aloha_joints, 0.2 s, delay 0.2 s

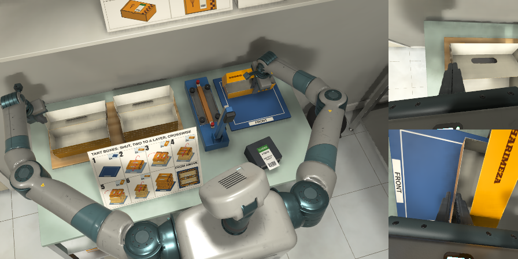R joints 78 42 -96 66 -97 66 -64, 754 -391 66, 15 0 -99, 99 2 15, 14. L joints 77 49 -81 46 93 -70 3, 772 561 141, 25 -13 -96, 13 -98 17, 0. Torso joints 849. Base. Camera -165 203 1578, 45 -15 -88, -26 -97 3
[1.348, 0.853, -1.409, 0.798, 1.631, -1.214, 0.053, 0.00, 1.358, 0.727, -1.667, 1.156, -1.700, 1.149, -1.115, 0.11, 0.849, 0.000, 0.000, 0.000]

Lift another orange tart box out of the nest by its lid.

[1.346, 0.851, -1.400, 0.783, 1.645, -1.218, 0.038, 0.00, 1.382, 0.790, -1.696, 1.286, -1.758, 1.087, -1.024, 0.11, 0.849, 0.000, 0.000, 0.000]
